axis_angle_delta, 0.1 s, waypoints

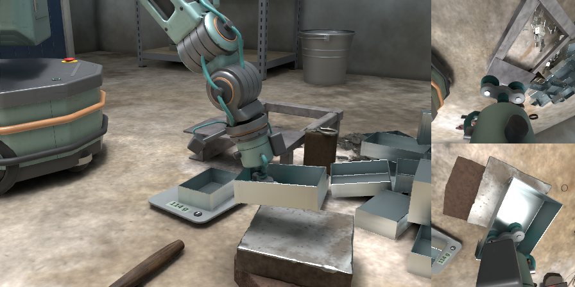R 558 -658 138, 28 -18 -94, 10 -97 21, 0. L 601 27 355, 7 -24 -97, 87 -46 17, 40. Camera 340 -1299 458, 19 93 -32, 98 -20 -1

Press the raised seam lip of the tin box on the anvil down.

right position: 0.2 -0.2 0.2; rotation: -0.43 -0.44 0.78 9.6
left position: 0.0 0.0 0.0
